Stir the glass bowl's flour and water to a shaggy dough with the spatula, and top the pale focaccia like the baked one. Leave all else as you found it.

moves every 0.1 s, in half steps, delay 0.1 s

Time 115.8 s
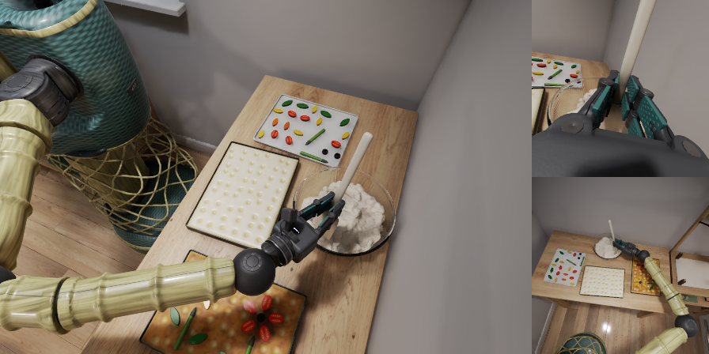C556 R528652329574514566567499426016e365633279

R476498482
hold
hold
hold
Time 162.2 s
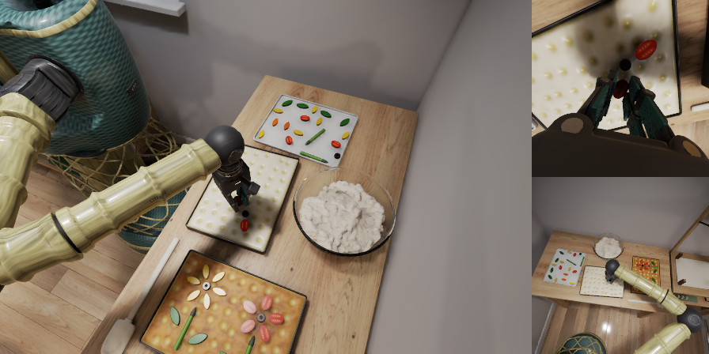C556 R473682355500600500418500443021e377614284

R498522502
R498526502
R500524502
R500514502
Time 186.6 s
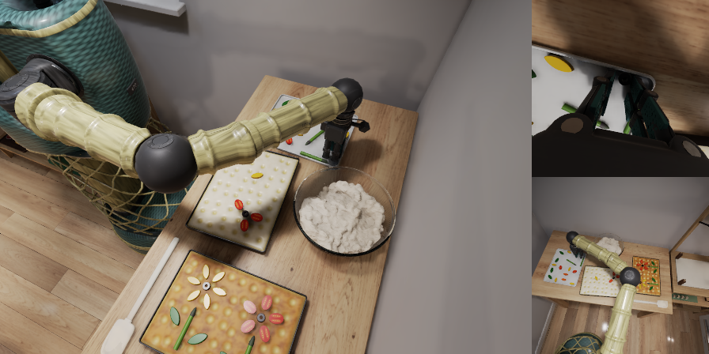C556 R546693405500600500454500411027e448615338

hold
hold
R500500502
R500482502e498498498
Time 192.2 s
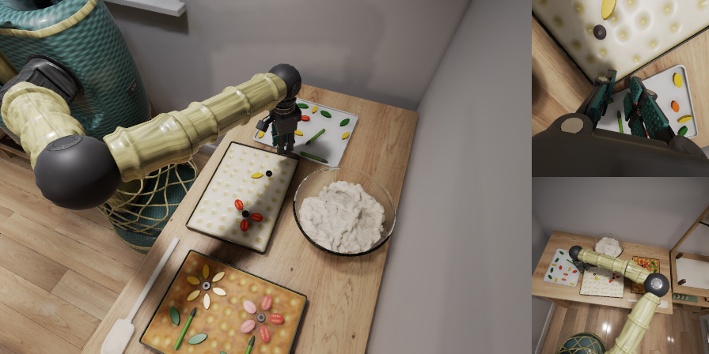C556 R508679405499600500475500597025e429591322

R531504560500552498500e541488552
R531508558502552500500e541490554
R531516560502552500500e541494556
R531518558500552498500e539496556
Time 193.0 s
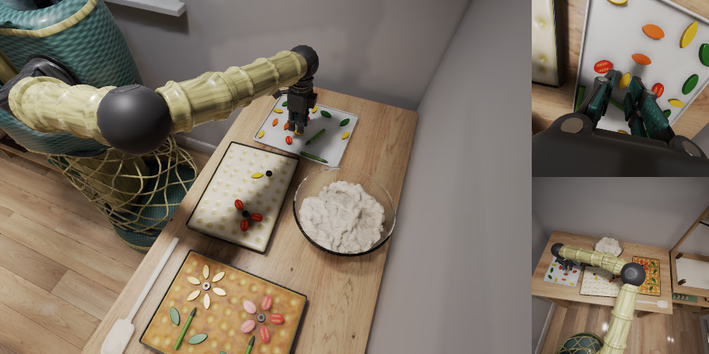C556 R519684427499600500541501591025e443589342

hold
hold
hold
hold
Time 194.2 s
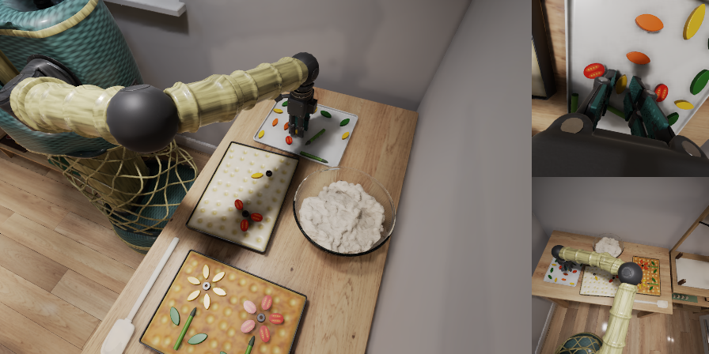C556 R520690428500600500547501588025e445591344

R500514500
hold
hold
hold
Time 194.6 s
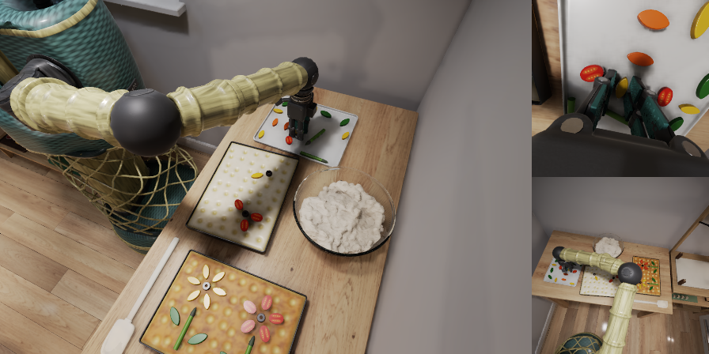C556 R520693428500600500547500588025e445593343

R498504500500500500490
R498504500500500500490
R498504502500500500490
R500502502500500500497
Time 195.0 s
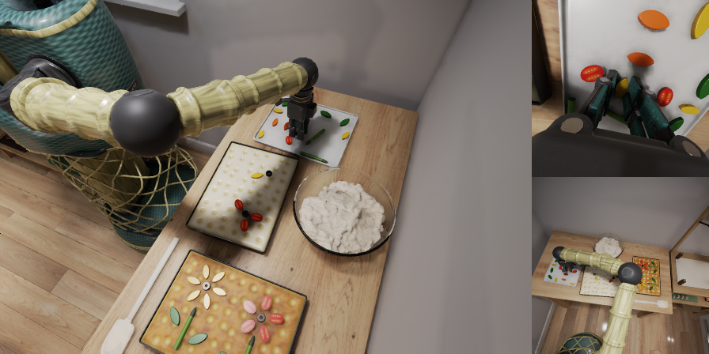C556 R520693428500600500547500588016e445593343

hold
hold
R500500502
R500484502
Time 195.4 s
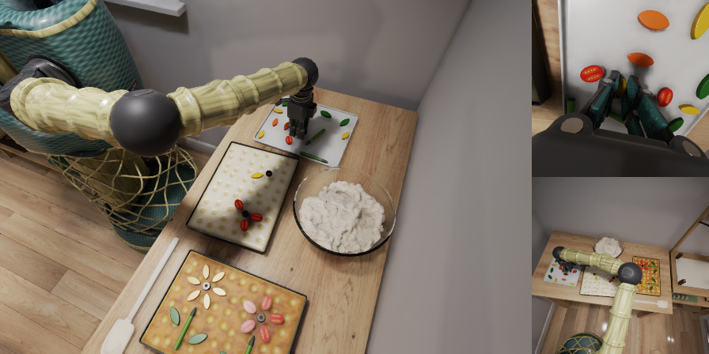C556 R520693428499600500547500588015e445593343

R498464498
R494442486500504498500e480474484
R488432468500508498500e468470470
R475450436500514500500e453474448
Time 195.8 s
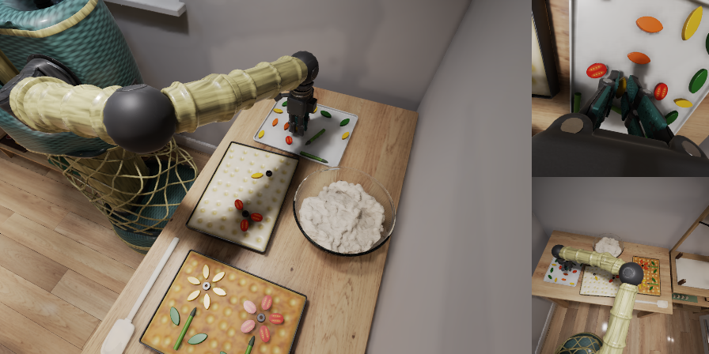C556 R519684426500600500549500587015e441588340

R465474406500518502500e441484431
R461490392500522502500e433492423
R461496392500522500500e431496425
R461500396500522500500e431500429
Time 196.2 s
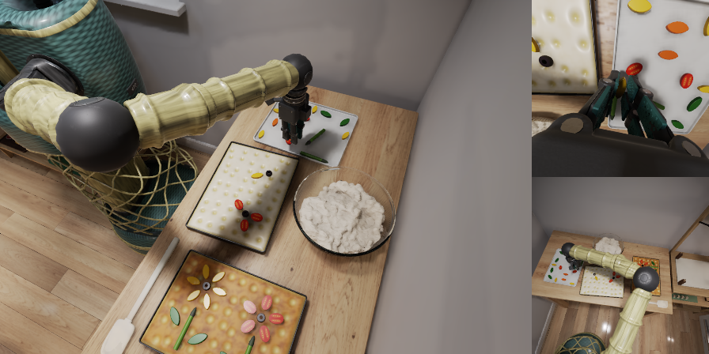C556 R512679405500600500561500579015e427585323

R459506396500522502500e431504433
R463510404500520502500e435508441
R469514418498516500500e447512453
R477512440498512500500e460510464
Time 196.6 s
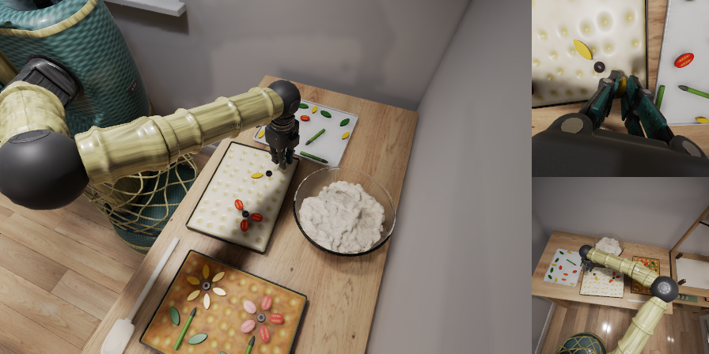C556 R503680383500600501573499569015e412587310

R486508460498508500500e474506478
R492504482498504502500
R498502496500502502500
hold
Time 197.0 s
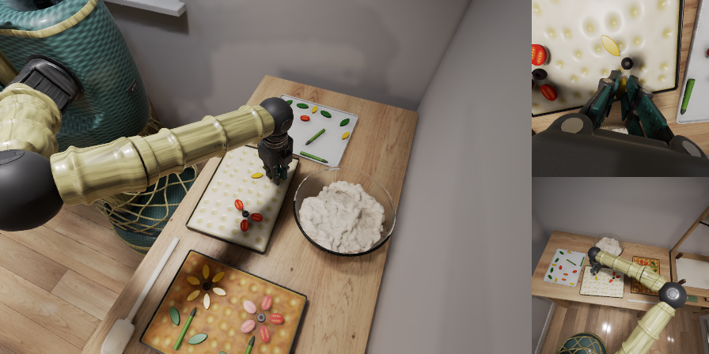C556 R500682376500600500576500565015e409588307

hold
hold
hold
hold
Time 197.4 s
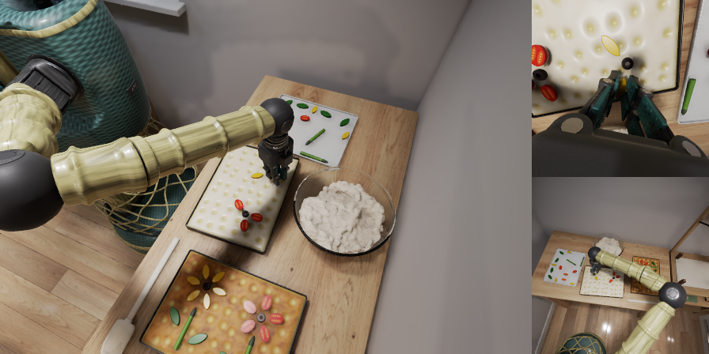C556 R501682376500600500576500565015e409588307

hold
hold
hold
hold
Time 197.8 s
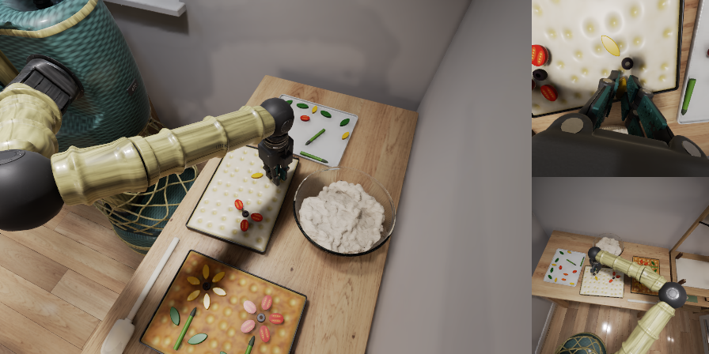C556 R501682376500600500576500565015e409588307

R500512502
R500522502
R500526502
R500524500
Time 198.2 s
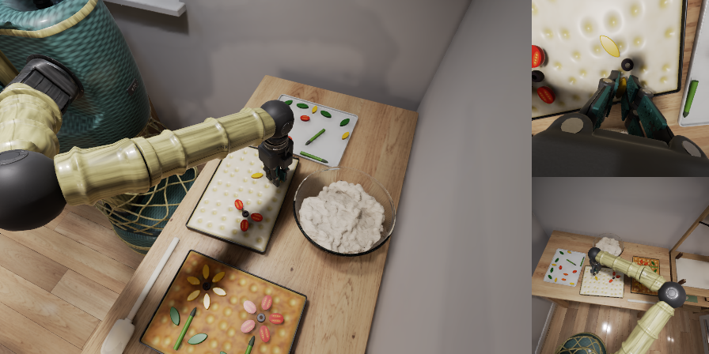C556 R501685376500600500576500565015e410589307

R498514500
hold
hold
hold
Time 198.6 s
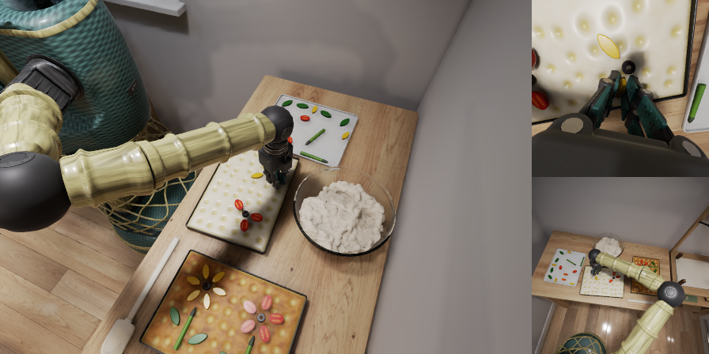C556 R500688376500600500576500565015e410590307

hold
hold
hold
R500500502500500500506
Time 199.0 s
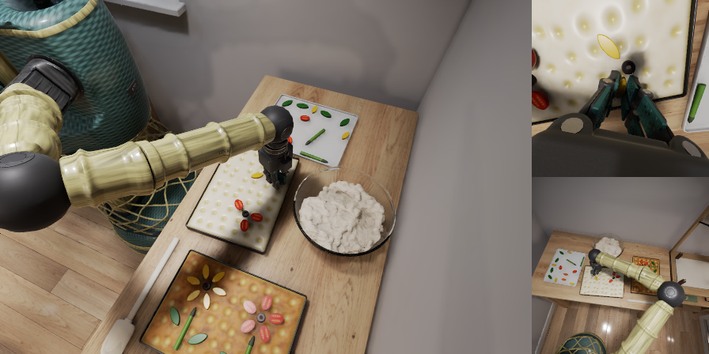C556 R500688376500600500576500565015e410590307

hold
R500500500
hold
R500494500
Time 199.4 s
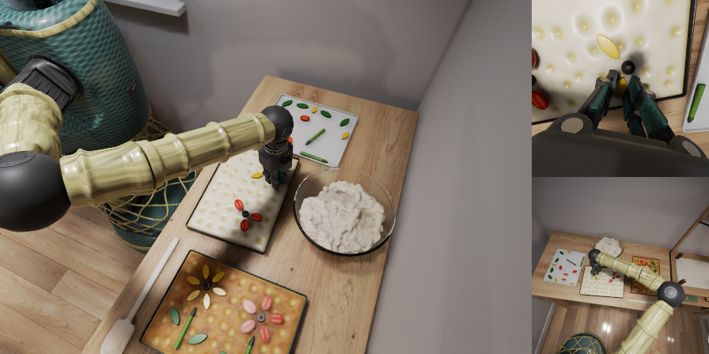C556 R500688376500600500576500565021e410590307

R502478502e496496498
R508462508500496500500e498492502
R530460524500478502500e522492520
R554468543502460504500e550498539
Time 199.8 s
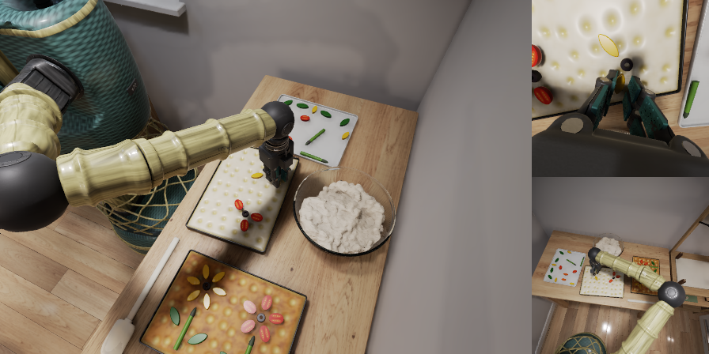C556 R502683377500600501574500567021e412588309

R573482557502448504500e571506553
R579492561502444504500e579516561
R579496561502444506500e579522565
R577498561502444506500e577524569
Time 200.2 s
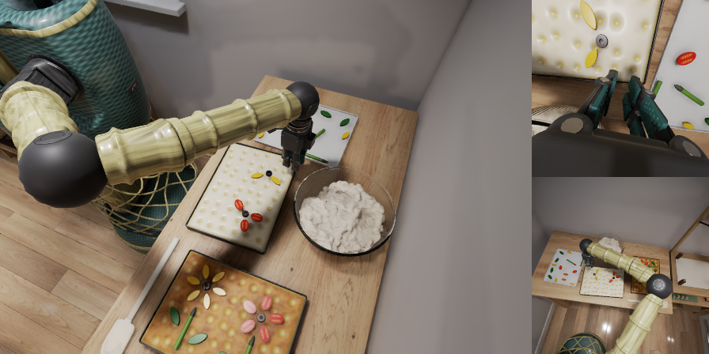C556 R518679389495600502542501591021e428591322

R579500561502442504500e577524575
R579500561500442504500e573526579
R579500559498442504500e571528585
R581504561498442504500e569530593
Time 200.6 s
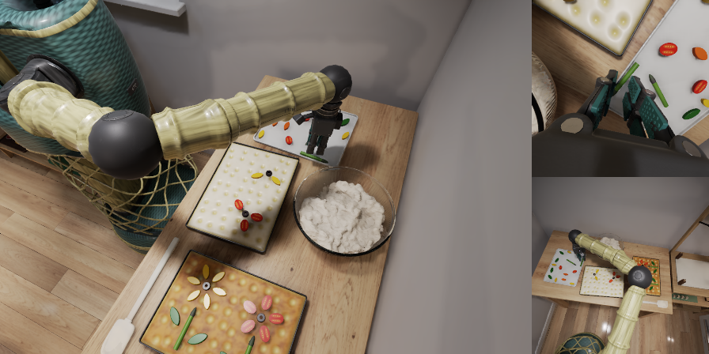C556 R535679402490599499499500600021e445597340

R579508559498444504500e565532597
R579510559498444504500e561534603
R577514557498446504500e557538607
R569516553498450504500e549540603
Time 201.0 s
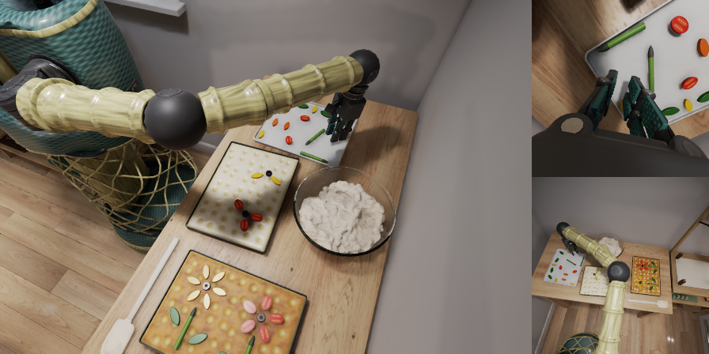C556 R553680416487599494458500591021e459605363

R554514541496460502500e533534584
R536508526496474500500e519520558
R516504512498486498500
hold
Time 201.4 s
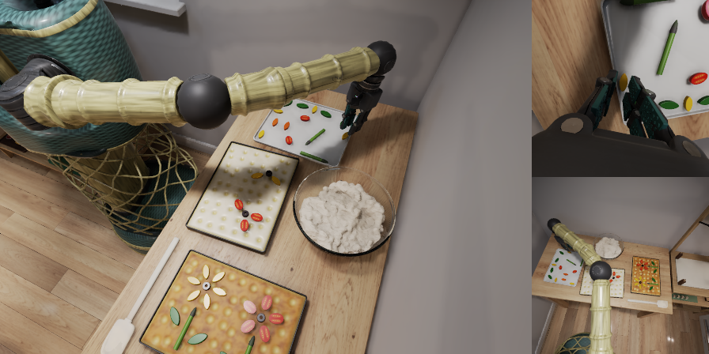C556 R563683424486598489435499576021e464611377

R500498498
hold
hold
R500500500
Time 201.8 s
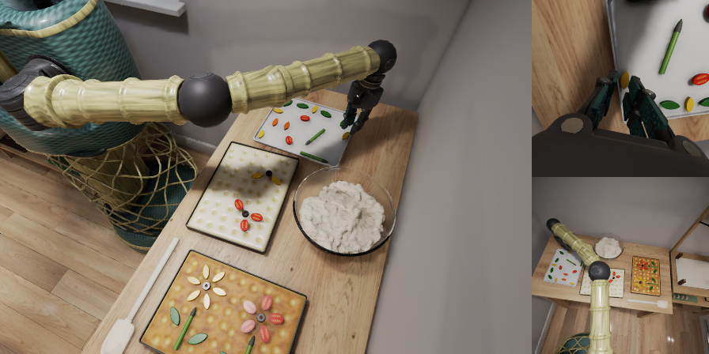C556 R563683424487599489435500576021e464610377

hold
hold
R500506504508496492479
R500512510518490482500
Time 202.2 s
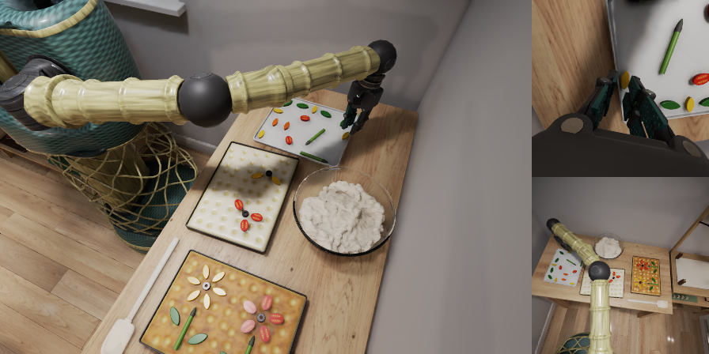C556 R563683424488599489434500576021e463610374

R500516510526486474500
R500518512528484472500
R498524512522488478500e479520432
R498526508514492488500e488524458
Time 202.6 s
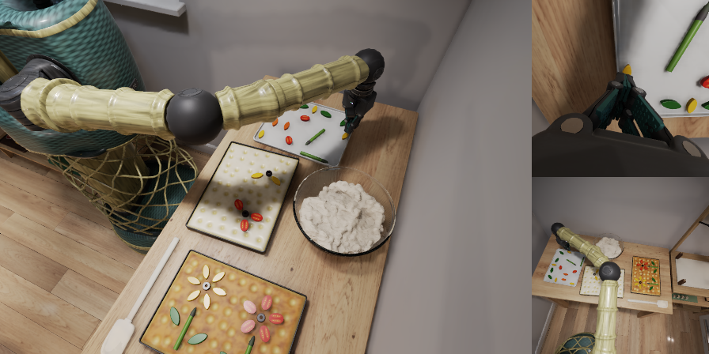C556 R563687426506600506427500568000e458612359

R500516504e494514482
R500506502502500498500e498506494
hold
hold
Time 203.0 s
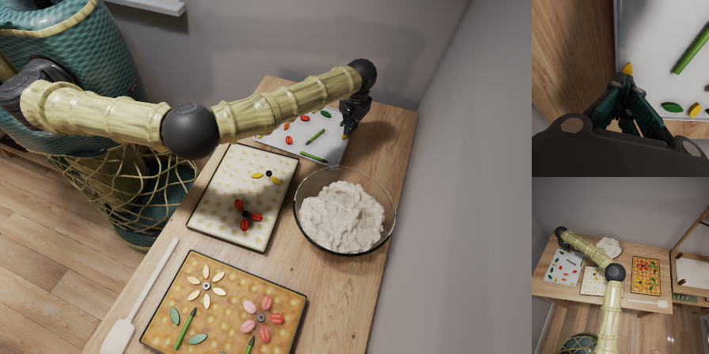C556 R563690427510599511426500567000e458614356

hold
hold
hold
hold
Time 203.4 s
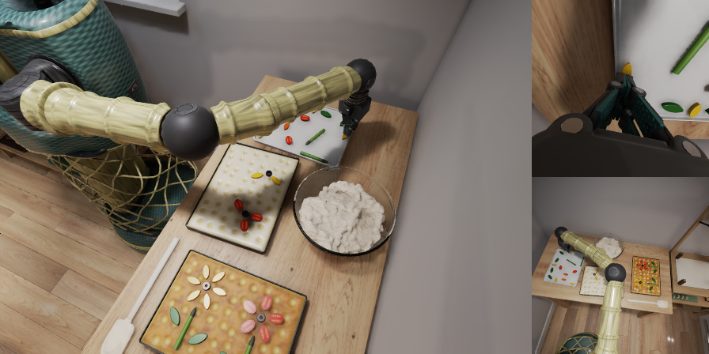C556 R563690427510599511426500567000e458614356

R500500500
R500502500
hold
R500502500
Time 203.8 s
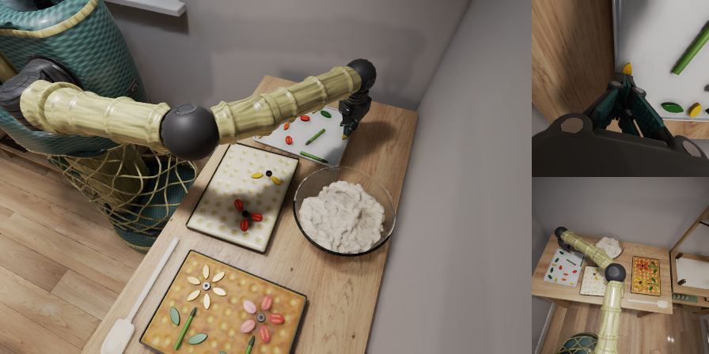C556 R563691427510599511426500567000e458614356

R496504500
R488504500
R484504500
R484504498
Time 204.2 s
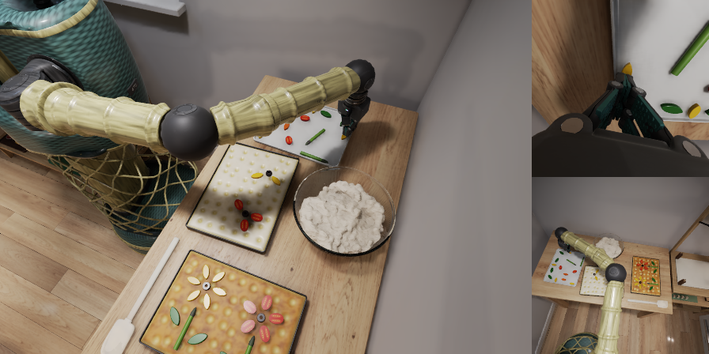C556 R562691427510599511426500567000e457613355

R484504498
R484504498
R482504498
R482502500
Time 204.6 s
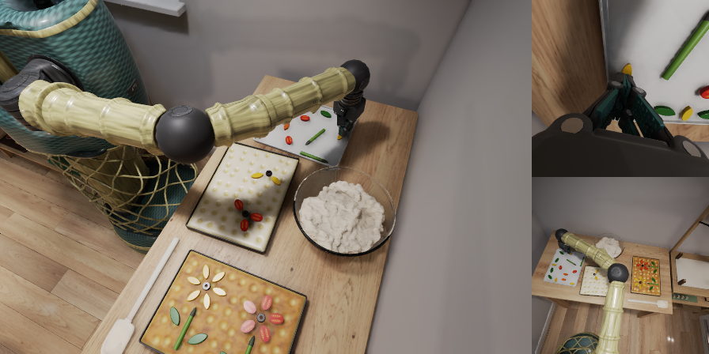C556 R558691427510599511426500567000e455612352

R482502500
R484502498
R488502498
hold
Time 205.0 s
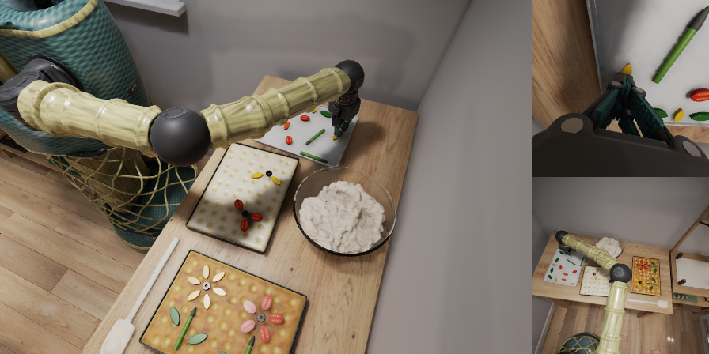C556 R555691427510599511426500567000e454611350

hold
hold
R500498500
R500492500
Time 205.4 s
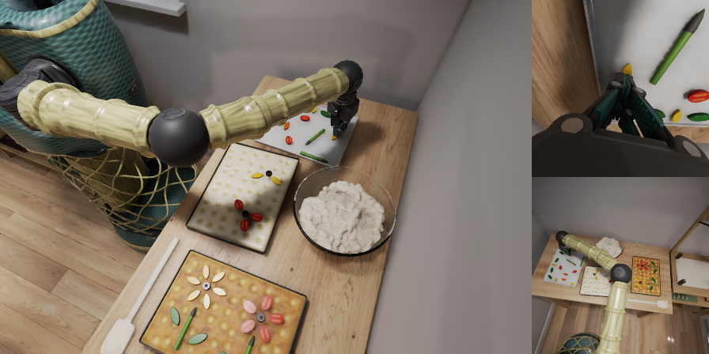C556 R554691426510599511426500567000e454610350

R500488500
R500490502
hold
hold
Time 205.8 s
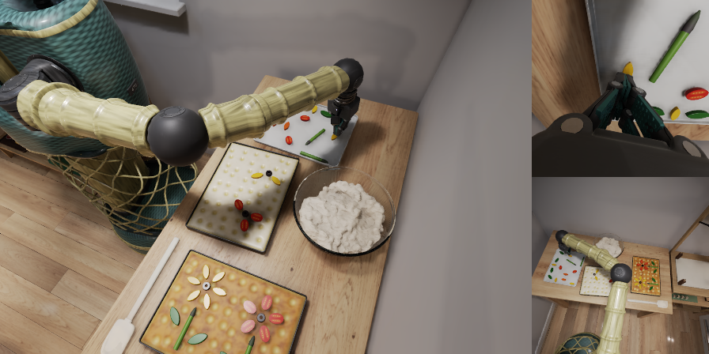C556 R554689427510599511426500567000e454609350

hold
hold
R504486500506500496527
R510474498510500490500
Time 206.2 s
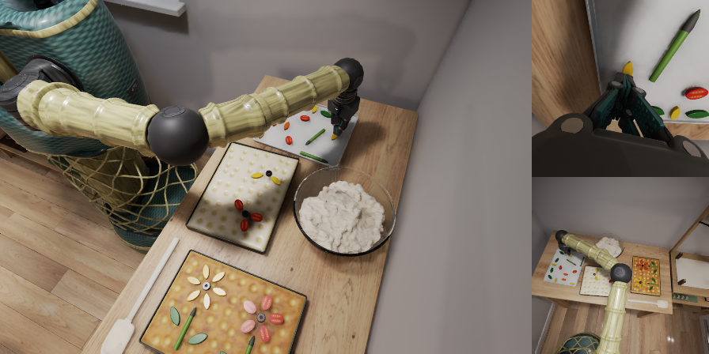C556 R555689427510599511426500567000e453609349

R510470498512500488500
R508474500512500490500
R506484500
R502494500502500498500
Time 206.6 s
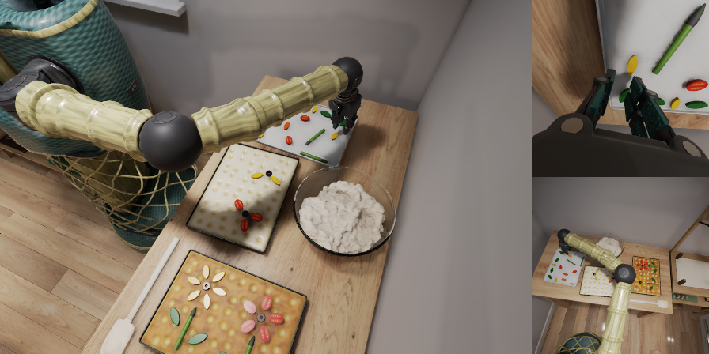C556 R556683426517597519426500567027e451608345

hold
hold
hold
hold
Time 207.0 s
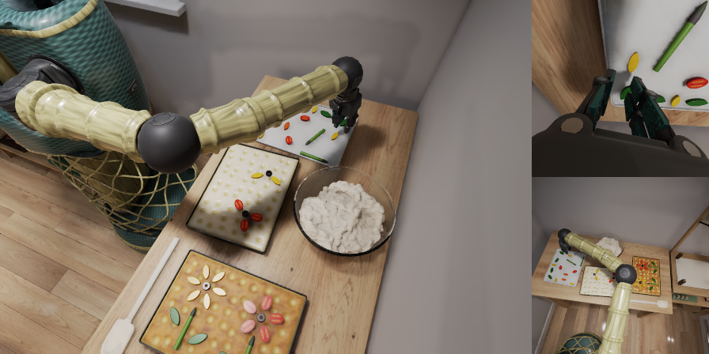C556 R557683426518596520426500567027e451608344

R500500500
R500502500
Re500512496
R500500500
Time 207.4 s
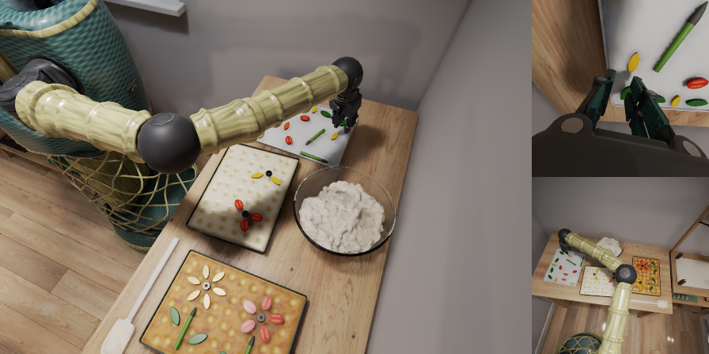C556 R557683426518596520426500567027e451609344

hold
hold
hold
hold
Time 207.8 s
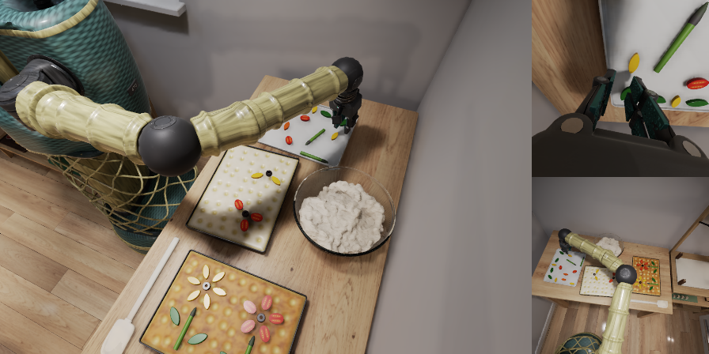C556 R557683426518596520426500567027e451610344

hold
R490510502494494506500
R480522502488488510500
R482530502488488508500
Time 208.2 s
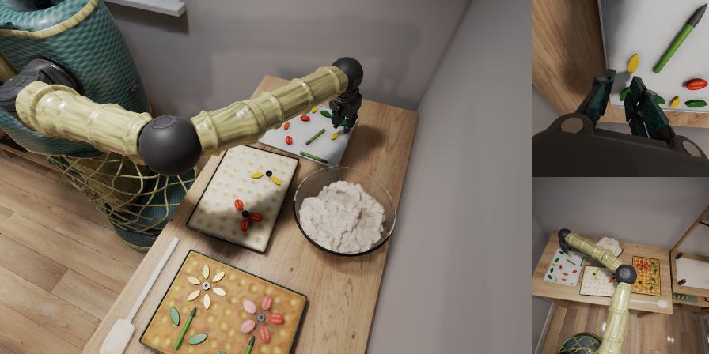C556 R555684426515597517424500565027e452610346

R488532502492492506500
R494532500
R498528500
R500516500
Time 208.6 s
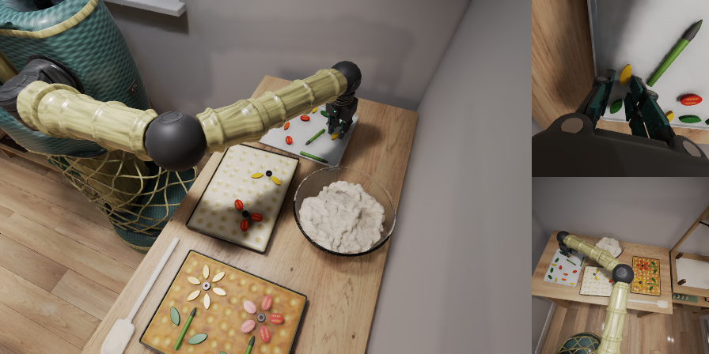C556 R553691426510599513421500561027e453611347

hold
hold
hold
R500504502500500500487
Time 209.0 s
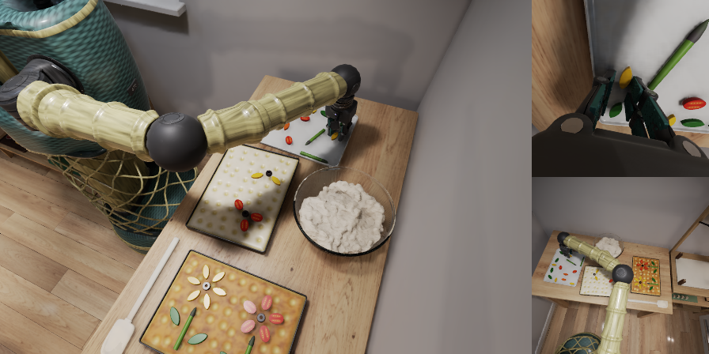C556 R553692426510599513421500561027e453611348

hold
hold
hold
R500500498
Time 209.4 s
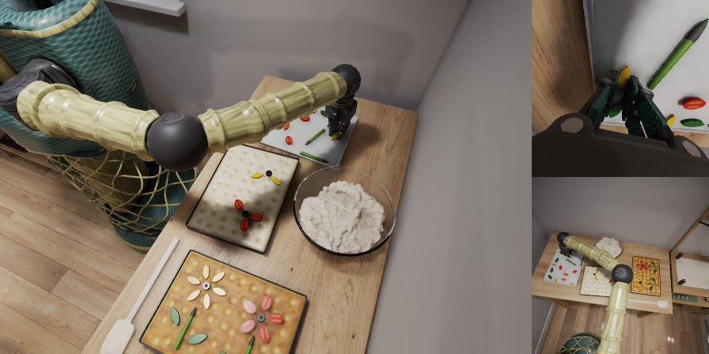C556 R553692427510599513421500561016e453612348

R500484498
R498464498e494486494
R484446486500506498500e482474476
R464440468500516500500e466462456
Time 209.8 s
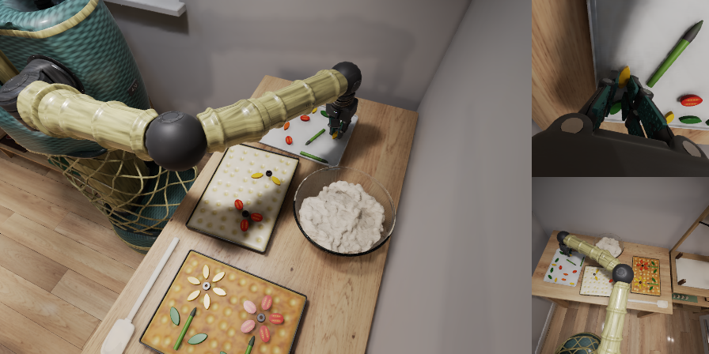C556 R553689426510599513421500561016e453610347

R439454445500528500500e447454435
R419476429500538500500e433460417
R411490421500540500500e425468413
R411496419502542502500e421472417
